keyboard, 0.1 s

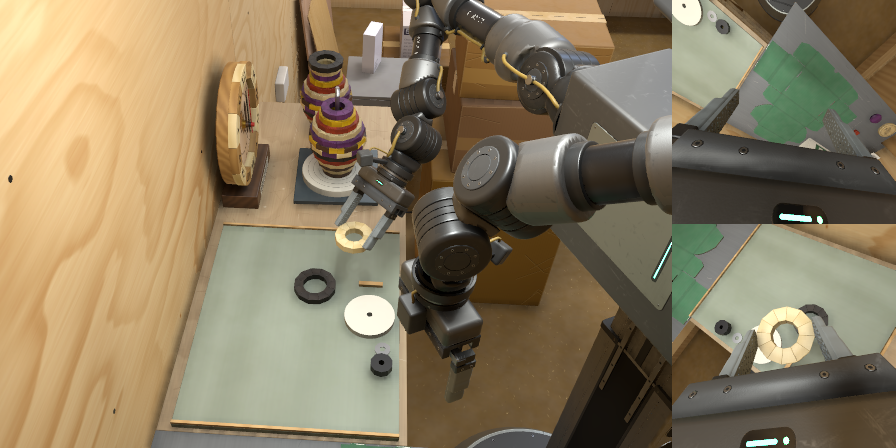R 37 914 902, -54 71 -46, -64 0 77, 70. L 117 696 479, 0 100 0, 37 0 -93, 110. Base. Camera 1091, 0 70 71, 100 0 0

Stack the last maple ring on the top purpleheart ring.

R> a2 r10 w22 e1 x18
